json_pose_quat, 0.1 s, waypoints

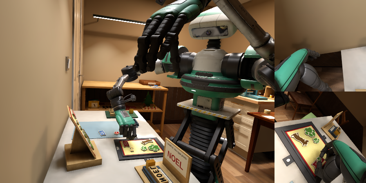R 411 -169 32, -1 -1 -100, 9 100 -1, 5, tips 18 32 106, 19 60 108, 6 44 66, -10 42 58, -22 41 53. L 632 150 379, 0 -1 -100, -100 0 0, 96, tips 15 12 123, 21 -106 124, 4 -106 125, -13 -107 122, -28 -104 102. Base. Camera 897 356 382, -70 -70 -17, -71 70 8
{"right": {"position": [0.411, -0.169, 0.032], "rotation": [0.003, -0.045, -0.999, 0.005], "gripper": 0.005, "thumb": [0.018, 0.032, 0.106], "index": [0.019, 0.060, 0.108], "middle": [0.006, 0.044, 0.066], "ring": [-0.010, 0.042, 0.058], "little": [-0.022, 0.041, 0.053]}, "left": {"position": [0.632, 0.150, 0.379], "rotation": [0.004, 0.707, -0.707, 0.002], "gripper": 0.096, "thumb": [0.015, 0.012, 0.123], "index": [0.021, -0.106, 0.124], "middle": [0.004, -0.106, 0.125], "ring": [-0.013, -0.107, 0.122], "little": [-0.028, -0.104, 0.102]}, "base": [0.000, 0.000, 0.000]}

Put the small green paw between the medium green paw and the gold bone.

{"right": {"position": [0.410, -0.108, 0.024], "rotation": [0.001, -0.042, -0.999, 0.003], "gripper": 0.001, "thumb": [0.018, 0.035, 0.105], "index": [0.019, 0.055, 0.106], "ring": [-0.011, 0.042, 0.058], "little": [-0.021, 0.041, 0.053]}, "left": {"position": [0.631, 0.149, 0.379], "rotation": [0.000, 0.707, -0.707, 0.000]}, "base": [0.000, -0.001, 0.000]}
